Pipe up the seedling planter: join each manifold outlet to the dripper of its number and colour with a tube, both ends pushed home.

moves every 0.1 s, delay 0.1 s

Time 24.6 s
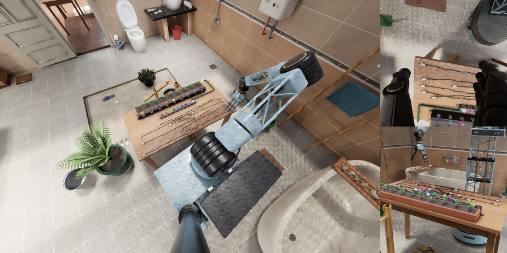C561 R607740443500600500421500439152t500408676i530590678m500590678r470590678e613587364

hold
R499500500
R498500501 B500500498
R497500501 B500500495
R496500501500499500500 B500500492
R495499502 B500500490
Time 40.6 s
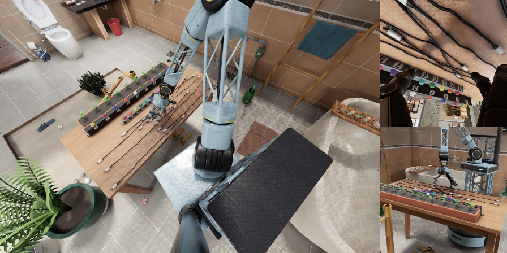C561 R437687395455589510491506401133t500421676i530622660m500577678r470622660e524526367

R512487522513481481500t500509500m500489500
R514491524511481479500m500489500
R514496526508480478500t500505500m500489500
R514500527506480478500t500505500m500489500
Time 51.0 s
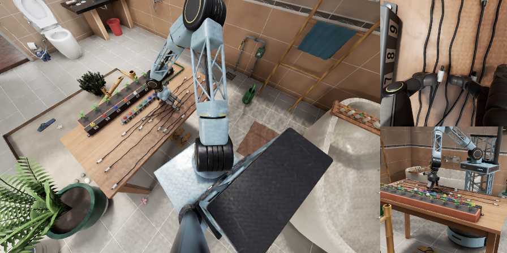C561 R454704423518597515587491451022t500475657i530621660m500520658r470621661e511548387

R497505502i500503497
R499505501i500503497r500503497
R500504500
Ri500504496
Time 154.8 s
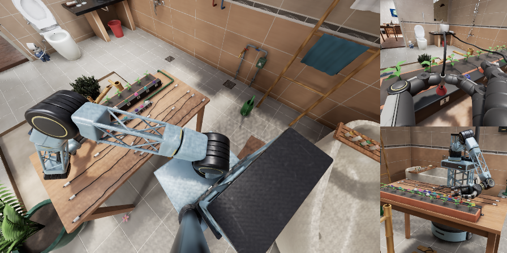C561 R312680344469519593595500531005t500483658i530594677m500511661r470594677e405579304

Rt500512492i500497501m500480488r500498501
Ri500502499r500504499
Ri500505498r500506498
R500500501504500500500
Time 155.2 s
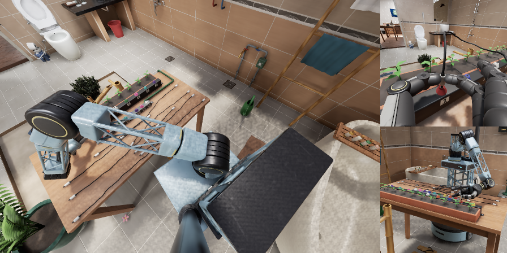C561 R312680344469519593595500531005t500483658i530588679m500511661r470589678e405579304

R499500501507500501500i500504498m500480487r500503499e495512496
R499501500t500514491m500478486r500502499
R500502501502500500500t500512492m500480487
R501502501501500500500
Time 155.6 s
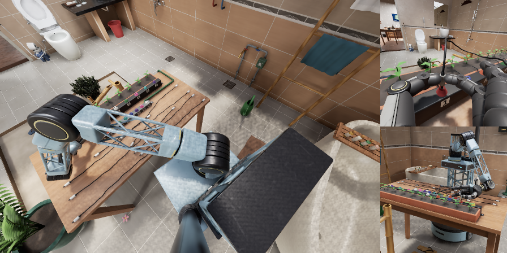C561 R312680344469513594595498531005t500483658i530593677m500511661r470593677e404582303

R500504500i500501500r500501500
R500503500
R500503501
hold
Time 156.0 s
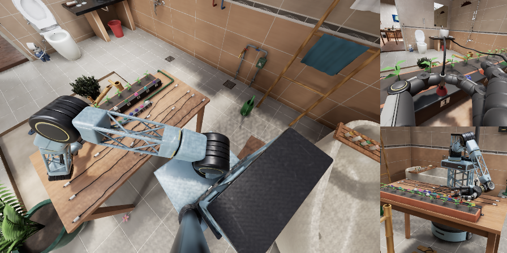C561 R312681344469513594595498531005t500483658i530594676m500511661r470594676e403583302

Rt500514491m500478485
R501502500t500516489m500475482
Rt500518488m500471479
Rt500520486m500468476
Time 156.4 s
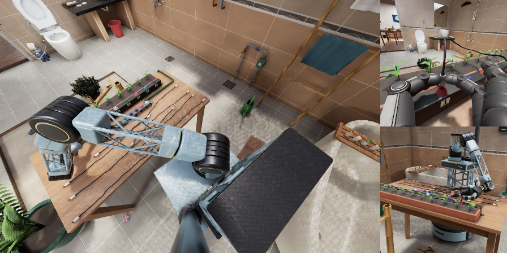C561 R312681344469513594595498531005t500483658i530595676m500511661r470594677e403583302

Rt500522484m500465472
Rt500524482m500463468
hold
R500504500
R500505500
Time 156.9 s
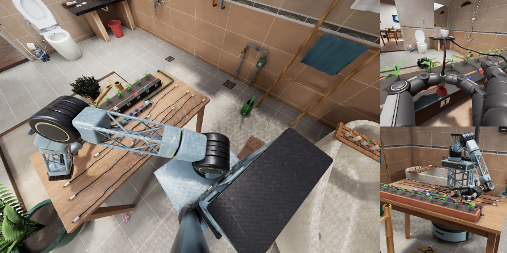C561 R312681344469512594595498531005t500483658i530594676m500511661r470594677e403583302

hold
hold
R501500500
R501497500
R500496500
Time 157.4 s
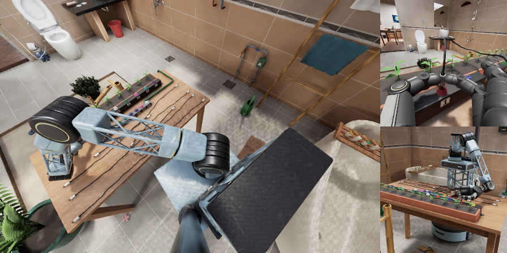C561 R312681344469513594595498531005t500483658i530594676m500511662r470594677e403583302

R500496500t500522484i500498501m500466472r500498501
Rt500519487i500493503m500470477r500494502
Rt500516489i500492503m500474482r500493503
R501500501t500513492i500495502m500479487r500495502
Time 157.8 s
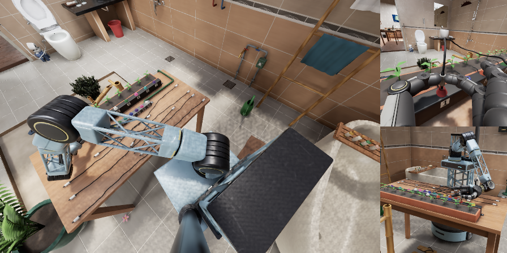C561 R312680344469513594595498531005t500483658i530593677m500511662r470593677e404582302

R501500502501500501500t500512492i500501500m500480487r500500499
R500500504501500502500i500504498r500503498
R500501503501500502500i500505498r500505498
R500501501
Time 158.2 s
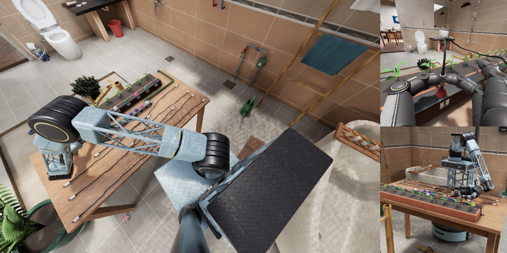C561 R312680345469511594595499531005t500483658i530590679m500511662r470589678e404583302

R500502500
R500503500
R501504500i500501499r500501499
R500503500
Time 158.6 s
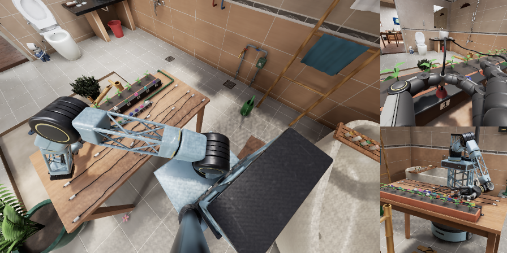C561 R312681345469511594595500531005t500483658i530593677m500511662r470593677e403584302

R500502500t500514491i500501499m500478485
Rr500501500
Rt500516490i500501500m500475482
Rt500518488m500471479
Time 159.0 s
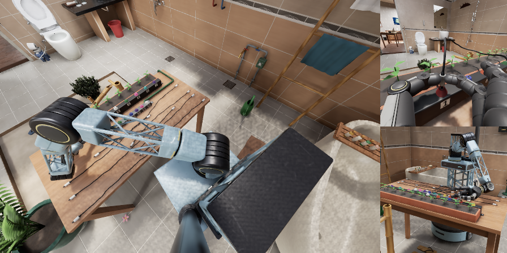C561 R312681345469511594595500531005t500483658i530594676m500511662r470594676e403584302

Rt500520486m500468475
Rt500523483m500464470
R501503501t500524482m500463468
R501504501
R500505500
R500506500
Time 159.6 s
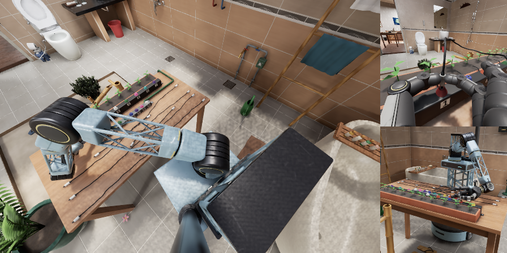C561 R312682345469511594595500531005t500483658i530595676m500511661r470594676e403584302

R501505500
R501505499
hold
R501504500
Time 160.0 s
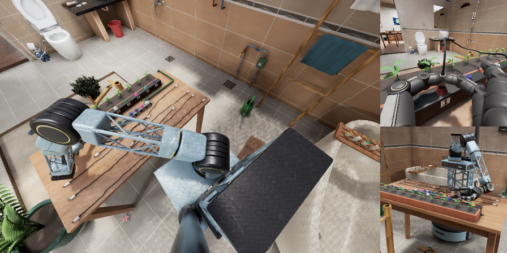C561 R312682345469511594595500531005t500483658i530595676m500511661r470594676e403585301

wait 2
R501502501t500513492m500478486
R500501501t500501500m500499500
R500500501t500499500m500501500
Rt500499500
R500496501t500499500m500501500
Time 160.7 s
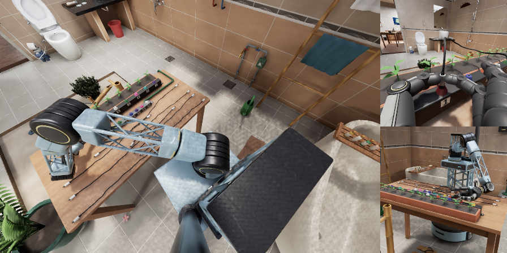C561 R312682345469511594595500531006t500482659i530595676m500512662r470594676e403585301

R500492502t500498500m500501500e502495504
R499491502t500494500i500502499m500505500r500502499e502495505
R499493503t500491500i500515492m500511499r500515492
R499496501t500493499i500520489m500509498r500520489
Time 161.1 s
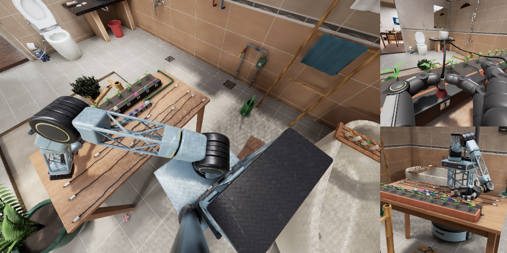C561 R312680345469511594595500531010t500480658i530595676m500514662r470595676e403584302

Rt500498500i500522486m500505499r500520488
Rt500501499i500516489r500516489
Rt500503500i500511491r500511491
Rt500504500i500507494m500498500r500508493
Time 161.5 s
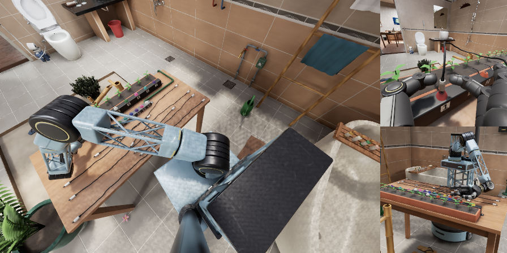C561 R311679346469511594595500531024t500475658i530618663m500522660r470617664e404583303

Rt500506501m500495500
R500500499t500505500m500495500
Rm500495500
Rt500503500m500495500
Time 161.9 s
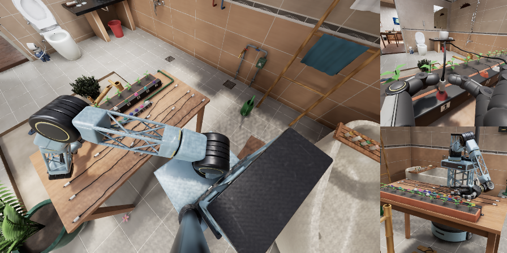C561 R311679345469511594595500531015t500480658i530624657m500518660r470621661e404583302

Rt500503500m500495500
Rt500504500m500495500
Rt500504500m500494500
Rt500504500m500494500
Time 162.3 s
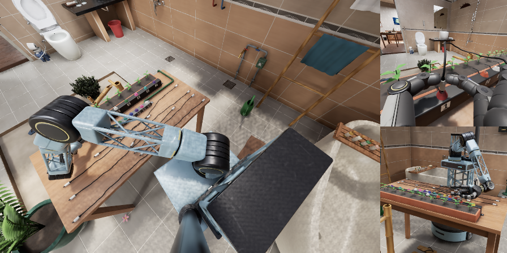C561 R311679345469511594595500531007t500483658i530624657m500513660r470621661e404583302

R501500499t500505500
R501501497t500502499m500500499
R501504497t500503497i500498502m500494496r500503497
R501507498t500504497i500496503m500492496r500502499
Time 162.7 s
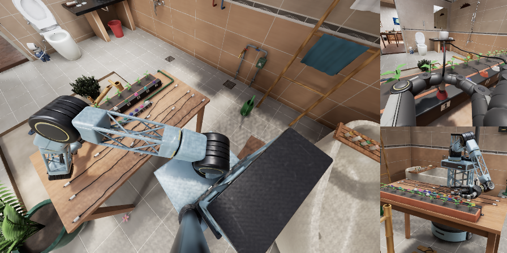C561 R311679345469511594595500531000t500486659i530624657m500509661r470621661e403583302

R501510499t500505497i500494505m500491496r500501499
R501512499i500495504r500500499
R502514499t500506496i500496503m500491494r500498502
R502517499t500507496i500497503m500490494r500495504
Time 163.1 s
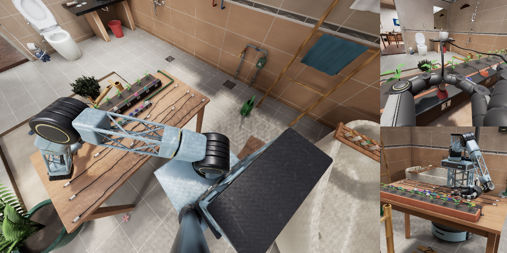C561 R311680345469510595595501531000t500485659i530619661m500509661r470621660e403584302

R502520498
R502522498i500497502m500488493r500499501
R502517499t500508495i500501499m500488492r500503497
R502512499
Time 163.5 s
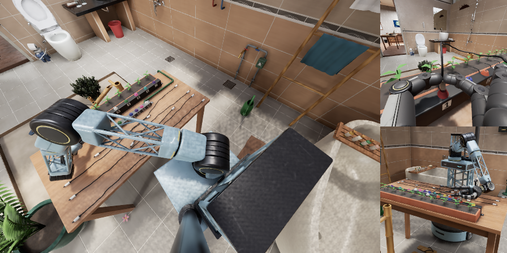C561 R310680345469509595595502531000t500485659i530616664m500508661r470614666e402585301

R502511499t500509494i500498501m500486491r500502498
Ri500497502r500496503
Rt500510494i500496503m500485490r500495504
Rt500511494i500497502m500484490r500494504
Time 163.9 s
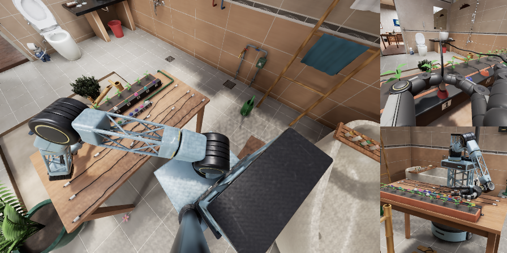C561 R311680345469510595595501531000t500485659i530615665m500508661r470617663e402584301

hold
R502511499t500512493i500497502m500483488
R502507499
R502503499t500513492m500481487r500499501e501499504
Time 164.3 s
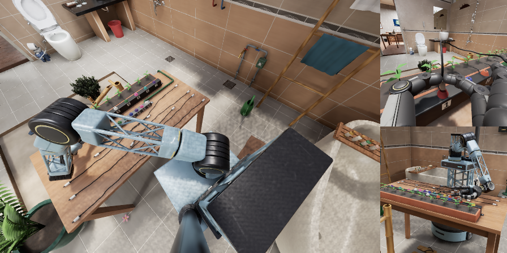C561 R311680345469510595595501531000t500485659i530611667m500508661r470611667e402584301

R502501499
R502501498t500514492i500498501m500480486r500498501
R502504498
R502508498t500514491i500498501m500478485r500498501
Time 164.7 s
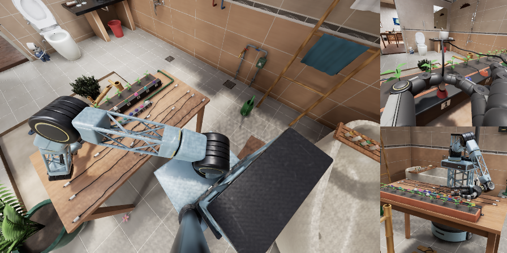C561 R312680344469510594595500531000t500486659i530610668m500508661r470610668e403583302

R502511499
R502515498t500516490i500499501m500477483r500498501
R502518498i500499501m500476483r500498501
R501519499i500498501m500475482r500498501
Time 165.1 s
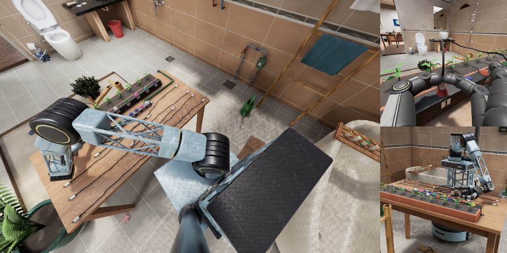C561 R311681344469509595595501531000t500486659i530608669m500508662r470608669e402585302

R501522499t500517489i500498501m500475481r500499501
R501524498
R501517498t500518488i500499501m500473480r500498501
R501510499
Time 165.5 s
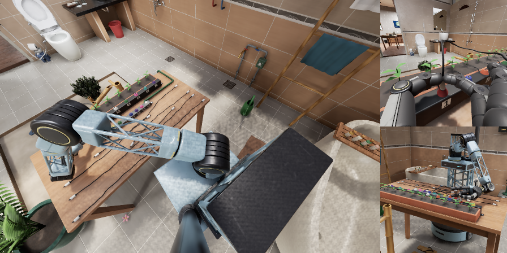C561 R310681344469509595595502531000t500486659i530606670m500508662r470607670e401586301

R501508499i500498501m500472479r500498501
Rt500519487i500498501m500471478r500499501
hold
Rt500520486i500498501m500470476r500498501
hold
R501507499t500521486i500498501m500469475r500498501
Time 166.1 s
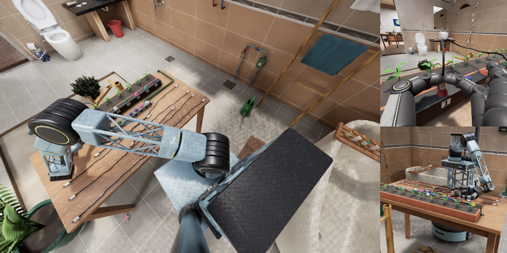C561 R311681344469510595595501531000t500486659i530603672m500508662r470603672e402584301

R501504500e500501504
R501500500t500521485i500498501m500468474r500498501
R501498501t500522485m500467473
R501497501
Rt500523483i500498501m500466471r500498501
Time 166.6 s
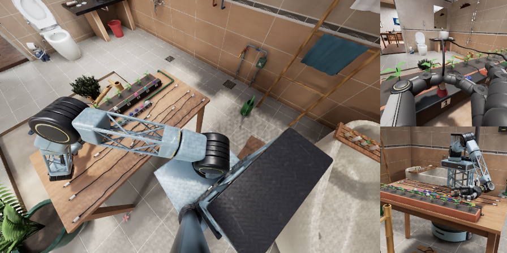C561 R312681344469511594595500531000t500486659i530602673m500508662r470601673e403584302

R501497500
Ri500498501m500465470r500498501
hold
Rt500523482i500498501
R501498500t500514488i500505497m500477480r500506497
R501499500t500494497i500517490m500504494r500517490
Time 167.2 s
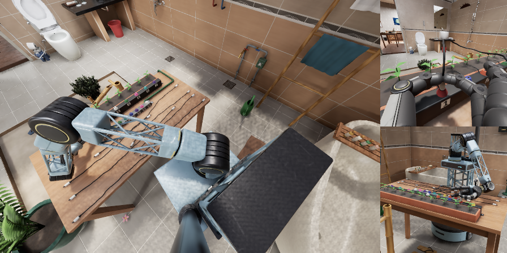C561 R312681344469510594595500531000t500487659i530599674m500508662r470599674e404584302

R501498500t500479499i500521487m500524498r500518489
R501497499t500475500i500516489m500528499r500516489
R501497498i500511491r500512490
R502496495t500490500m500511500
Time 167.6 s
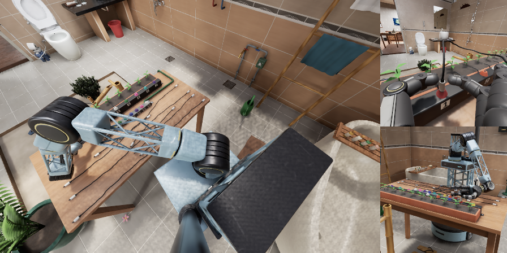C561 R312680344469510594595500531029t500473658i530619662m500525659r470617663e403583302

R505489485i500505496m500502500r500505496
R509480473499501500500i500505496e506482491
R512467464495502501500i500504496e511470491
R514456461490505502500i500502498e517460494
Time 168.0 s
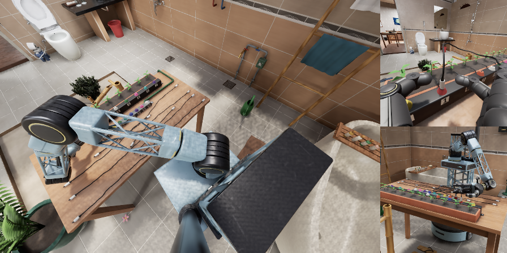C561 R314675338469511594595500531049t500463657i530623659m500535660r470625657e405579299

R513444467483509503500i500502498e524451502
R511438477477513503500i500504497e529449513
R512437488473515504500e534449522
R517441492471515505500i500502498e537453526
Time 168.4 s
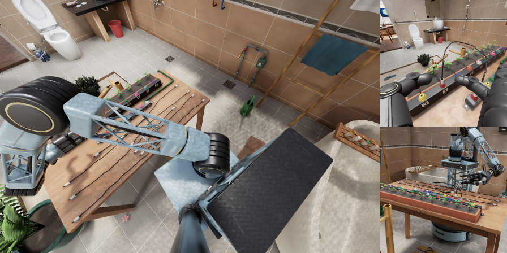C561 R319654325478530593597510520048t500463658i530623659m500534660r470625657e414559300

R528454489470515505500
R538469487470515505500
R542492485471515504500
R541513486471515504500
